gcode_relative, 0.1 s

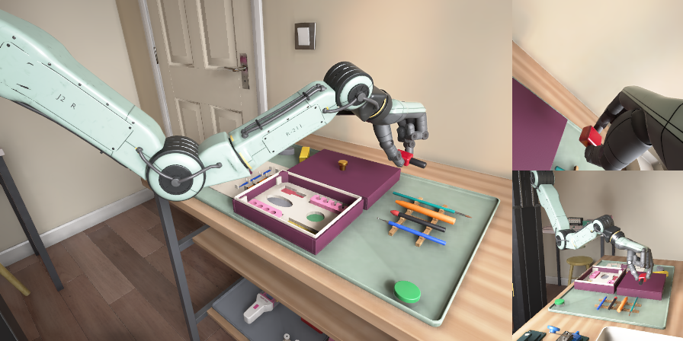R 815 -214 113, 31 -19 -93, 95 14 29, 12, tips 19 33 148, 21 75 150, 8 54 76, -14 52 68. Camera 206 -623 422, 42 79 -45, 86 -50 -7

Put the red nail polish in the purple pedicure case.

G91 G1 X-20.4 Y15.0 Z0.7 A1.8 B-0.8 C0.6 S0.0
